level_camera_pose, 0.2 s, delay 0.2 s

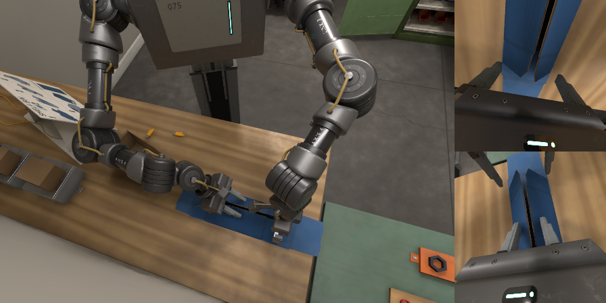R -26 781 227, 64 74 -21, -32 0 -95, 41. L 100 794 184, 0 100 0, 32 0 95, 110. Base. Camera 843, -7 88 48, 100 8 0
R493695307564574479468500405041 L525699296500600500532500595110 B500500500

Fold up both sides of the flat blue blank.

R493694306561576480468500405100 L524700295500600500532500595110
